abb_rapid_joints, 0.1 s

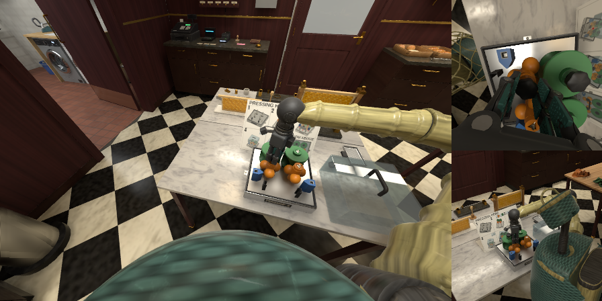R joints 105 66 77 132 95 86 20, 546 -264 194, 0 0 -100, 71 -71 0, 35. Torso joints 631. Base. Camera 130 -9 699, 68 -7 -73, -10 -100 0
MoveAbsJ [104.9,66.0,76.7,131.7,94.6,86.3,19.8], vmax, fine, tool0;
g_MoveTo 35.0;
Set_torso [630.7];
Set_base [0.0,0.0,0.0];

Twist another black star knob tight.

MoveAbsJ [105.7,66.0,76.1,131.7,94.8,86.1,44.4], vmax, fine, tool0;
g_MoveTo 0.0;
